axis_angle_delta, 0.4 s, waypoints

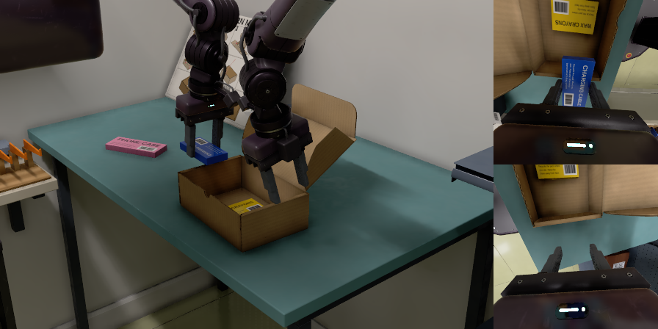R 417 -171 132, 25 0 -97, 97 -1 25, 54. L 405 106 121, 0 15 -99, -100 -1 0, 51. Base. Camera -221 -1006 635, 50 77 -40, 83 -56 -2

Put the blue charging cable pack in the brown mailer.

right position: 0.0 -0.1 0.0
left position: 1.7 -9.3 -1.1; rotation: -0.59 0.24 -0.77 0.6; gripper: 4.7
base: 0.0 0.0 0.0
